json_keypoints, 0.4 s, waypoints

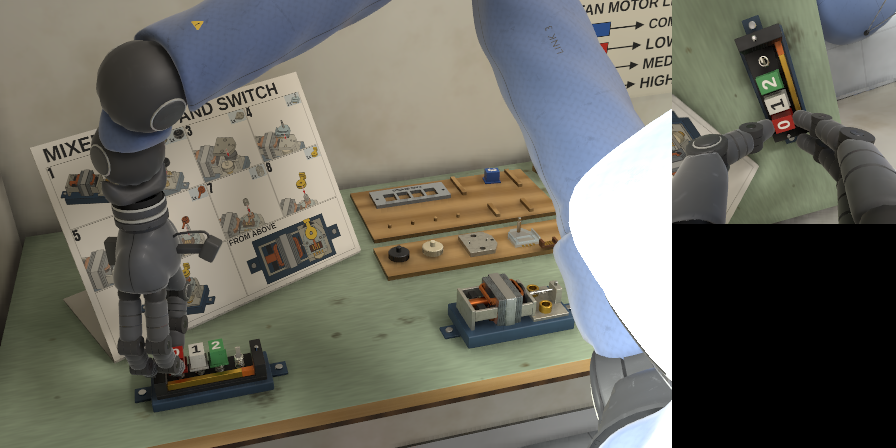R 637 -310 64, -3 3 -100, -16 99 4, 24, tips 0 -23 177, 15 20 180, -15 27 178. Base. Camera 184 333 662, 29 -82 -50, -95 -31 -5
{"arm": {"points": [639.9, -314.3, 183.9, 640.2, -331.9, 63.2, 633.3, -288.4, 64.9], "thumb": [0.0, -23.1, 177.0], "index": [15.2, 19.7, 179.9], "middle": [-15.2, 27.3, 178.1]}, "base": [0.0, 0.0, 0.000]}

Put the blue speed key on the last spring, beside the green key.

{"arm": {"points": [640.1, -314.4, 183.8, 641.0, -335.5, 62.9, 632.9, -285.0, 64.9], "thumb": [0.0, -26.6, 177.0], "index": [15.2, 26.7, 178.9], "middle": [-15.2, 25.4, 178.1]}}
